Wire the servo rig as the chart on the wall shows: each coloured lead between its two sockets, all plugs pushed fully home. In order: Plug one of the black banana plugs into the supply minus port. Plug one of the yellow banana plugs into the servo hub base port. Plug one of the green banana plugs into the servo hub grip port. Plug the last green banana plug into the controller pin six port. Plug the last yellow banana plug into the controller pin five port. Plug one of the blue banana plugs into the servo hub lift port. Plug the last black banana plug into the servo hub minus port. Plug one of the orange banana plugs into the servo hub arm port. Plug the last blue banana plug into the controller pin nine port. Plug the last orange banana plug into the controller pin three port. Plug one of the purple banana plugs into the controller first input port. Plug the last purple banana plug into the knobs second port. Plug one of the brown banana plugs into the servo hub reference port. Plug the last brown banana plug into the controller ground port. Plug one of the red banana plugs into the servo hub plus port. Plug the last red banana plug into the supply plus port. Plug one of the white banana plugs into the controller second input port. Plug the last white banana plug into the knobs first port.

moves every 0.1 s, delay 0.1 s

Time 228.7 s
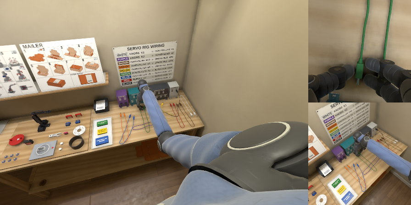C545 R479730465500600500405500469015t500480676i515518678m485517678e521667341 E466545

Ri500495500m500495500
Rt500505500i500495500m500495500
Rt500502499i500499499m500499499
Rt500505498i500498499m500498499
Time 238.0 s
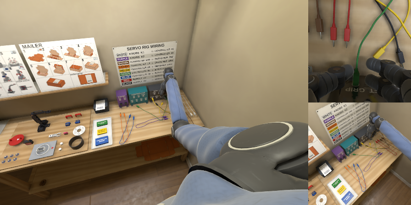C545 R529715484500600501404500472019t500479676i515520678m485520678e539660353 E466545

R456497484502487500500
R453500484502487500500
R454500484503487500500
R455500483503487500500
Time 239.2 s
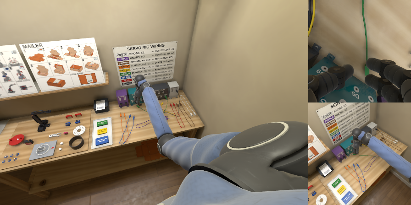C545 R472714465498599512433508426019t500479676i515520678m485520678e521669338 E466545

R497498498500499501500
R500498499
hold
hold
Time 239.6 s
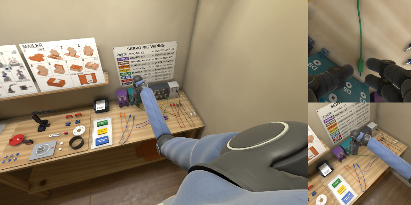C545 R469714464497599512436507424019t500479676i515520678m485520678e520669337 E466545

R501501498497498499500
R503505498493497498500
R503513499492497498500
R502519499493497498500
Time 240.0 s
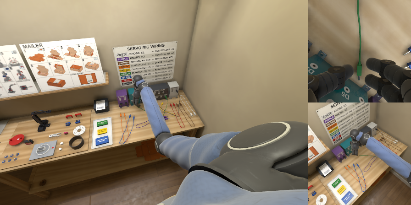C545 R470716464498600506438503422019t500479676i515520678m485520678e518667339 E466545

R502522498496498498500
R501521499
R500519499500500500500
R500514499
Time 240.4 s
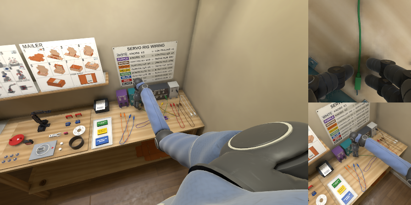C545 R471727463500600500440500420019t500479676i515520678m485520678e518665342 E466545

R500506498
hold
R499500498t500504500i500496500m500495500
hold
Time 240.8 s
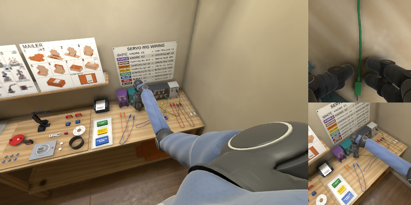C545 R471730464500600500440500420019t500479676i515520678m485520678e518665343 E466545

Ri500496500
Rt500504500i500496500m500495500
Rt500504500i500496500m500495500
Rt500504500i500496500m500495500
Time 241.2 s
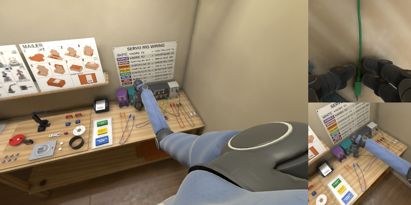C545 R471730464500600500440500420010t500483676i515515678m485514678e519665343 E466545

Rt500504500i500496500m500495500
Rt500504500i500496500m500495500
Rt500505500i500496500m500495500
Rt500505500i500495500m500495500
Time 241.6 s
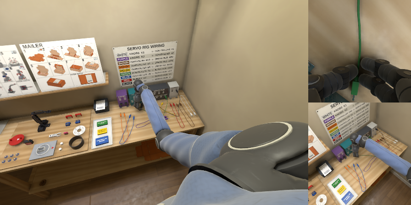C545 R471730464500600500440500420001t500486677i515511678m485509678e519665343 E466545

Rt500505500i500495500m500495500
Rt500505500i500495500m500499500
Rt500506500i500494500
Rt500507499
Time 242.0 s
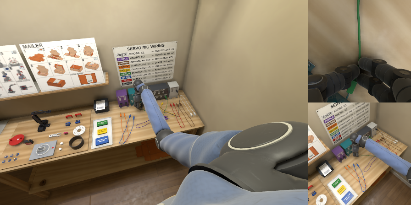C545 R471730464500600501440501420000t500489678i515507679m485506679e519665343 E466545

Rt500504499i500497499m500497499
Rt500507497i500495498m500493498
Rt500510495i500492496m500490496
Rt500511495m500490496
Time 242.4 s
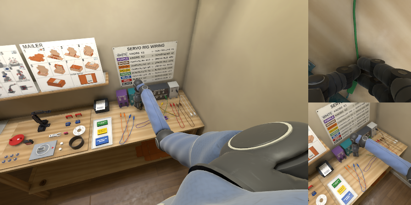C545 R471730464500600501440501420000t500490678i515505679m485506679e519665343 E466545

Rt500510496
Rt500506497i500496498m500495498
hold
hold
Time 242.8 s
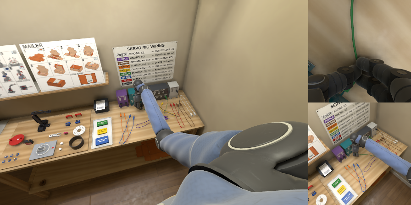C545 R471730464500600500440500420000t500492677i515503678m485504678e519665343 E466545

R498499494500502500500t500506498
R497498489500503500500
R497497488500505501500
R497498489500506501500
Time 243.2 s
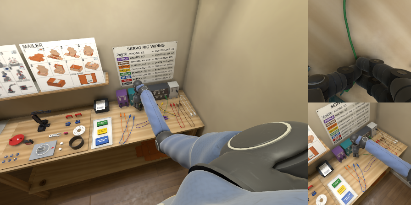C545 R470730461500600500437500422000t500492677i515503678m485504678e518666341 E466545

R497498489500506500500
R497498489499506499500
R497498490499506500500
R497499491500505500500
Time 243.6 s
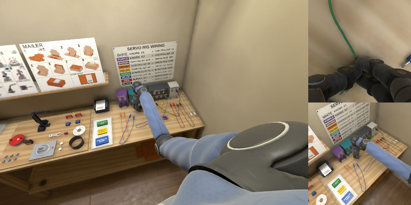C545 R469729457500600500430500429000t500492677i515503678m485504678e518669337 E466545

R499499494500503500500t500501498i500502499m500500499
R500498498500501500500t500493499i500510500m500509500
Rt500487500i500516500m500515500
Rt500487501m500515501
